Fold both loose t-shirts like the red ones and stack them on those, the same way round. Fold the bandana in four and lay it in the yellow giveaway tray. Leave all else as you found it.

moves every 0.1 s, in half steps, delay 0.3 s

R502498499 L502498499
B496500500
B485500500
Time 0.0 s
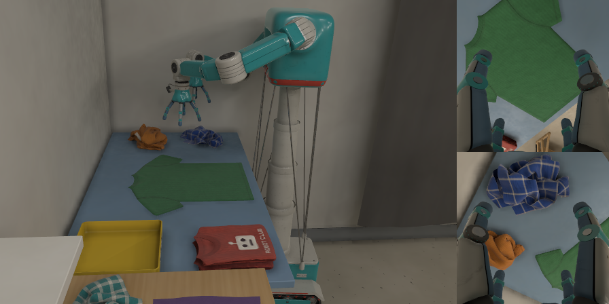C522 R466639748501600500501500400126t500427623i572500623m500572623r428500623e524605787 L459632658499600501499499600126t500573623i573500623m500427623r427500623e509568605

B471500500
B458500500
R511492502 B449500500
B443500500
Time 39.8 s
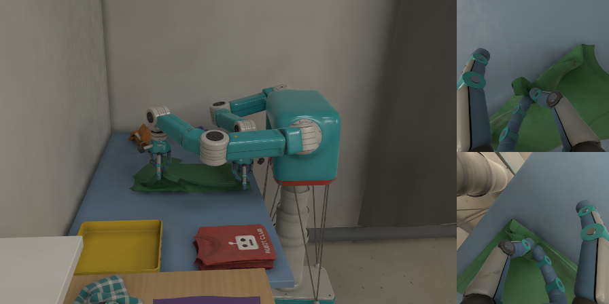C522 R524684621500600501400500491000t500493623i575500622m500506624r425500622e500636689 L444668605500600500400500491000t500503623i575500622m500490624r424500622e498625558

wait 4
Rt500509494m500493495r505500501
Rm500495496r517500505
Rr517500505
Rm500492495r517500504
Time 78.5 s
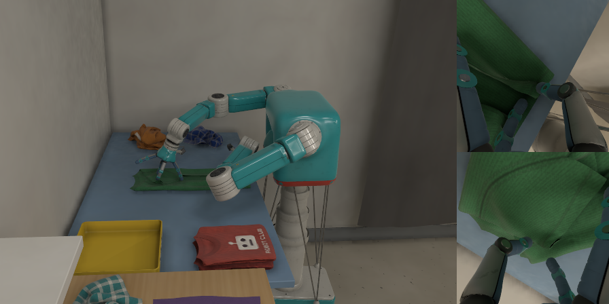C522 R438686632461592496509500400033t500490623i597500607m500537623r402500606e497628695 L526690655495579561493438578023t500516623i599500606m500479624r402500606e506655555

hold
R502498495501500502500 L501498497498500501500
R502498489500500504500 L502498495
R503496486500500506500 L503496492496500500500
R504494488500500504500 L503496492494500500500
R503494490500500504500 L501496491494500500500
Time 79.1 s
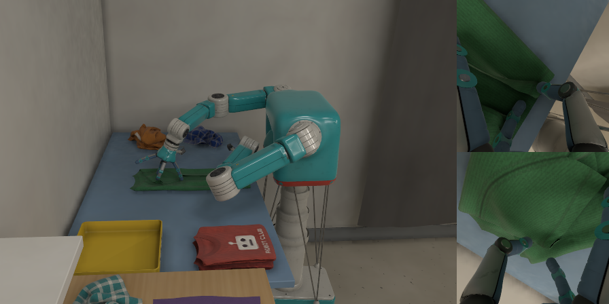C522 R438686631460592497509500400033t500490623i597500607m500537623r402500606e497628694 L526690655494579561493439579026t500516623i599500606m500477624r402500606e506655555

R503494490 L502496489493500498500
R503492492499500503500 L503494486491500499500
R502490495 L504494483489500500500
R503486501 L504492481489500500500
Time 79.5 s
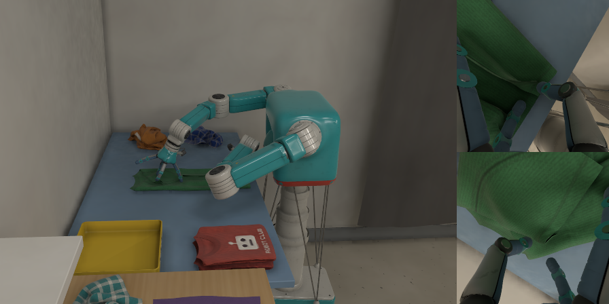C522 R438686628457590496509500400033t500490623i597500607m500537623r402500606e498628692 L526690653495582557493442581026t500516623i599500606m500477624r402500606e505653555

R506480504501500497500 L502490478487500499500
R507470512500500496500 L500486472483502500500
R509464518502500493500 L496480467479506502500
R511462524501500491500 L492474462477510502500
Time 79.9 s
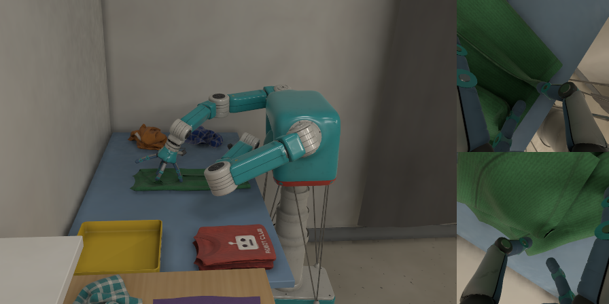C522 R439684628457590496509500400033t500490623i597500607m500537623r402500606e497627692 L527689649495586551493449586026t500516623i599500606m500477624r402500606e503649555

R514464525500500489500 L488468459475514503500
R513470529502500489500 L483468457476518505500
R514478531502502489500 L481470456478520504500
R515484533498508488500 L477472457482520503500
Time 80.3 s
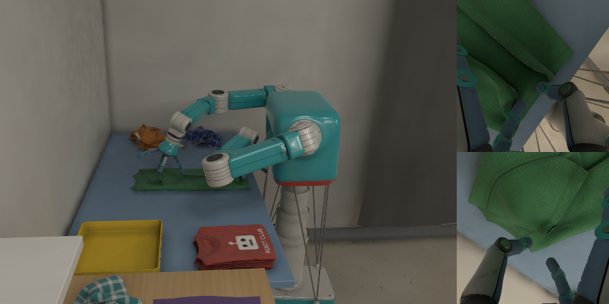C522 R441677632462592497509500400033t500490623i597500607m500537623r402500606e495622698 L525685641496593537498463593026t500516623i599500606m500477624r402500606e500638554

R515486537498512488500 L471474460484520502500e508454476
R515488544497518486500 L465478460484522502500e510454475
R517488545495522487500 L461480460484524504500
R516490547495526487500 L454482460486524503500
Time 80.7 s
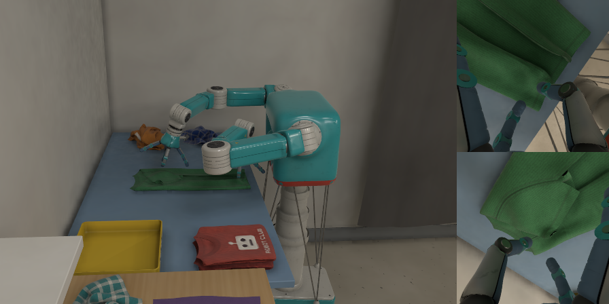C522 R444673639470595497505499400033t500490623i597500607m500537623r402500606e494621705 L520679631498597523513478597027t500516623i599500606m500477624r402500606e501627550

R515488550495530487500e496494545 L451482461488526502500
R518490551495532487500e497494546 L446484461488526502500
R518492551495534487500 L444484462490526502500
R516494552495536487500 L443484464490526502500
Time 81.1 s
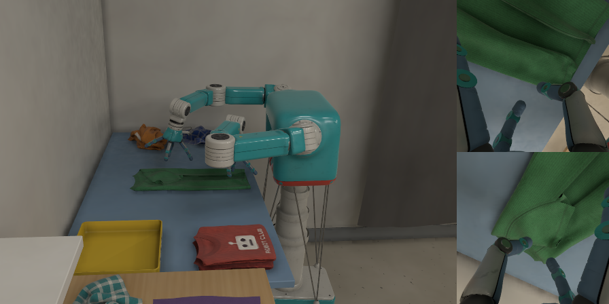C522 R447671647478598498491496401033t500490623i597500607m500537623r402500606e493621712 L512676623498599513528488595027t500516623i599500606m500477624r402500606e503621545

R516492552498536488500 L442486467492526501500
R516494552498534488500 L443488469494526500500
R516494547498532490500 L446490472494524500500
R515496544498532490500 L449492473496522500500
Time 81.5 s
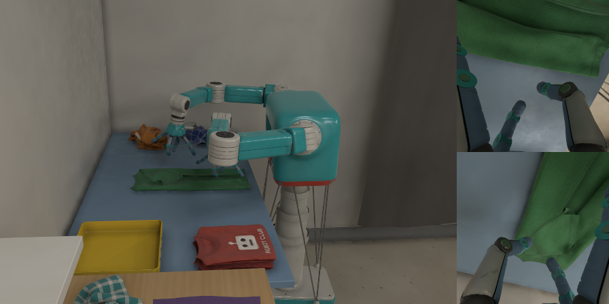C522 R450670658487599499465494406033t500490623i597500607m500537623r402500606e493620722 L500673615499600506546495589027t500516623i599500606m500477624r402500606e505617540

R514496542501530491500 L454492475496522501500
R513496538501526491500 L457492478496520501500
R510496532500522494500 L463494482498516501500
R505498519500514496500 L479496491
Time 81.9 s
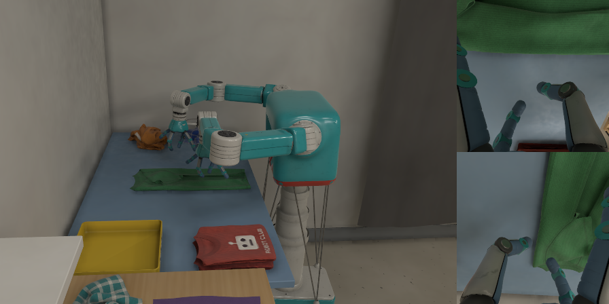C522 R454670670496600499440497420033t500490623i597500607m500537623r402500606e494621733 L486671608500600501563499578027t500516623i599500606m500477624r402500606e507616538

R502498506
hold
hold
L503498501500502500500 B501500501
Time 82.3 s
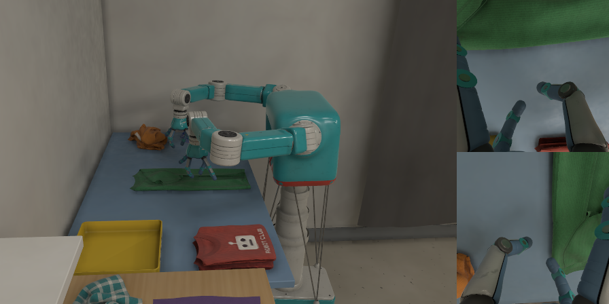C522 R456670676500600500430500429033t500490623i597500607m500537623r402500606e494621737 L480671605500600500570500571027t500516623i599500606m500477624r402500606e507616538

B509500510
B522500524
L497500499 B530501534
L497500497 B526501531
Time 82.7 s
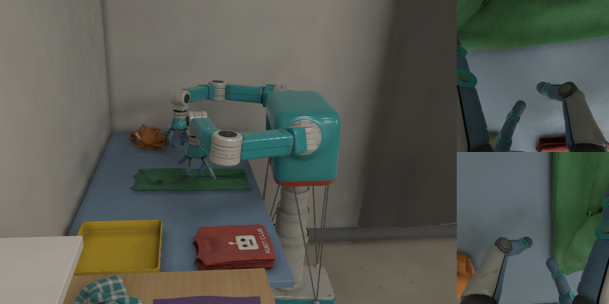C522 R455670676500600500429500429033t500490623i597500607m500537623r402500606e494621736 L480671605500600500570500571027t500516623i599500606m500477624r402500606e507616538

B514502514
L508494503
hold
hold
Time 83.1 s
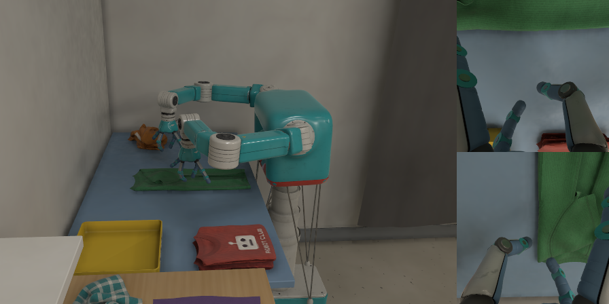C522 R442670663500600501437501423033t500490623i597500607m500537623r402500606e475622728 L472671595500600500564500577027t500516623i599500606m500477624r402500606e506616531

hold
hold
hold
L502496499
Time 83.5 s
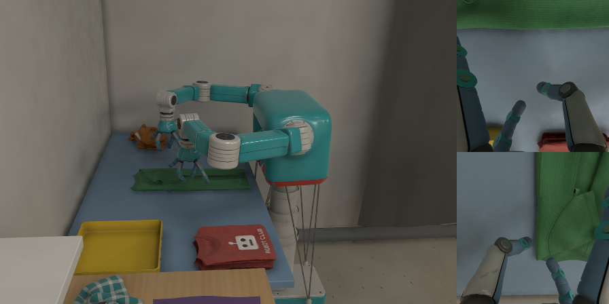C522 R442670665500600500436500423033t500490623i597500607m500537623r402500606e476621729 L472671596500600500564500577027t500516623i599500606m500477624r402500606e505616532

hold
hold
Lt500492500m500491500 B500500500
hold
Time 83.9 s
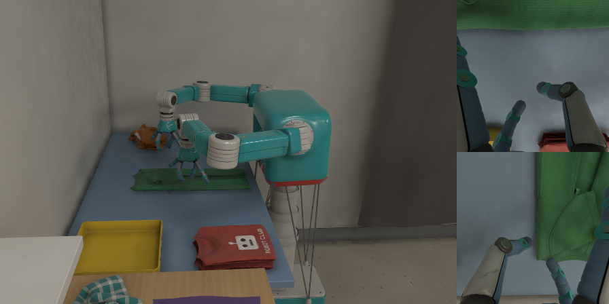C522 R442670665500600500436500424033t500490623i597500607m500537623r402500606e476621729 L472671597500600500565500576027t500516623i599500606m500477624r402500606e505616532

Lm500491500
Lm500494500
hold
hold
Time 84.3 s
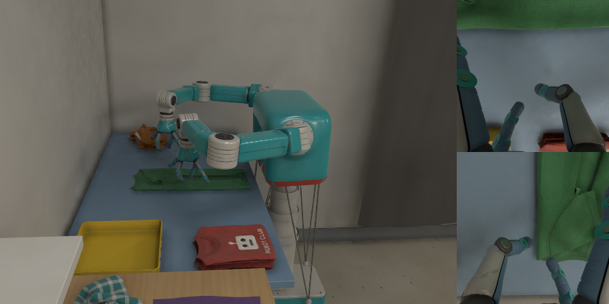C522 R442670665500600500436500424033t500490623i597500607m500537623r402500606e476621729 L472671597500600500565500576027t500510623i599500606m500470624r402500606e505616532

hold
hold
hold
Rt500502500m500498500
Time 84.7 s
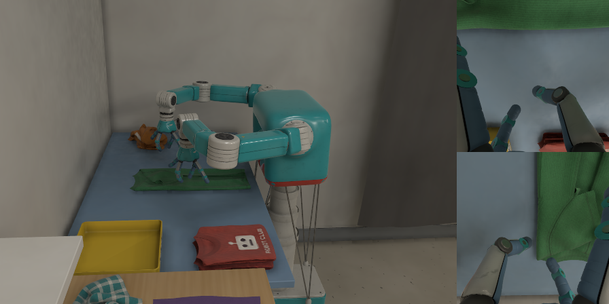C522 R442670665500600500436500424033t500490623i597500607m500537623r402500606e476621729 L472671597500600500565500576030t500508623i599500606m500465624r402500606e505616532

hold
hold
hold
hold
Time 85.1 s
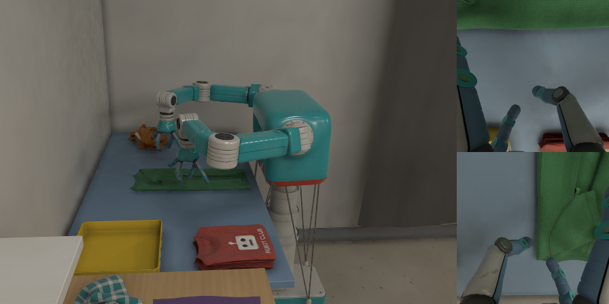C522 R442670665500600500436500424032t500491623i597500607m500536623r402500606e476621729 L472671597500600500565500576030t500508623i599500606m500465624r402500606e505616532

hold
hold
hold
hold
